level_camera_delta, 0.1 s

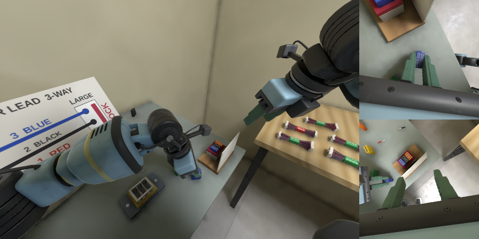R 209 197 279, -12 91 40, 96 0 28, 54. L 53 378 242, 42 90 5, 12 0 -99, 14. Base. Camera 420, 0 59 81, 100 0 0

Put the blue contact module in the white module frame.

R499500501 L500485499500499500496 B500500500
